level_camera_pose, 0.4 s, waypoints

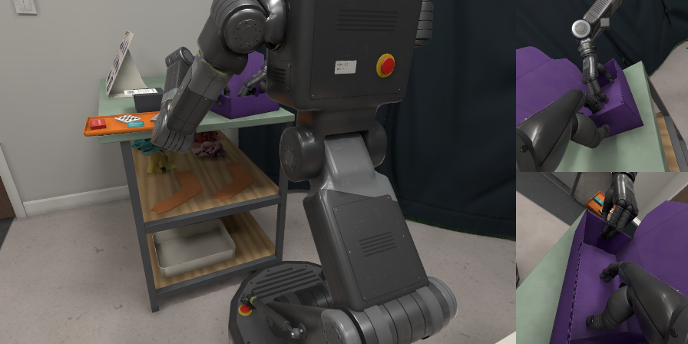R -10 311 1243, -2 100 0, -97 -2 -26, 77, tips 15 1 124, 24 92 125, 7 93 126, -10 40 66, -21 39 59. L -130 277 1136, 19 95 23, -62 30 -72, 12, tips 15 -36 122, 23 -61 124, 8 -64 125, -10 -44 57, -22 -42 51. Base. Camera 1148, 1 44 90, 100 -2 0
R497578561498600500403498474077t500500500i500500500m500500500r500500500l500500500 L468569534519595523438530428012t500500500i500500500m500500500r500500500l500500500 B500500500

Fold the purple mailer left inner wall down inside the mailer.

R498581561500600500403500474062t498508500m500497502 L467568534526591531442541430000t505476491i498517494m498520491r500500499l500500501
